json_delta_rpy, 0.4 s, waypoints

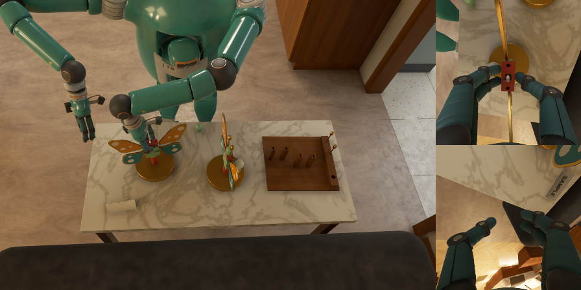R 417 -308 151, 38 0 -92, 73 62 30, 41, tips 0 -30 145, 12 29 147, -12 29 147. L 444 -73 168, -8 21 -97, 97 25 -2, 22, tips 0 20 145, 12 -20 146, -12 -19 147. Base. Camera 1024 142 1193, -50 2 -86, -7 100 6

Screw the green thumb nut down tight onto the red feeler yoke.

{"right": {"position": {"x": -14.6, "y": 56.1, "z": -0.1}, "rotation": {"roll": 0.0, "pitch": 2.9, "yaw": 17.7}, "thumb": {"thumb_x": 0.0, "thumb_y": -0.4, "thumb_z": 0.7}, "index": {"index_x": 0.0, "index_y": 0.2, "index_z": -0.1}, "middle": {"middle_x": 0.0, "middle_y": -0.3, "middle_z": -0.1}}, "left": {"position": {"x": 1.1, "y": 5.2, "z": 48.7}, "rotation": {"roll": 0.0, "pitch": 0.0, "yaw": 0.2}, "grip": 0.20, "thumb": {"thumb_x": 0.0, "thumb_y": 1.3, "thumb_z": 0.0}, "index": {"index_x": 0.0, "index_y": -0.2, "index_z": 0.0}, "middle": {"middle_x": 0.0, "middle_y": -1.7, "middle_z": 0.0}}, "base": {"forward": -0.6, "left": 0.4, "turn_left": 0.0}}
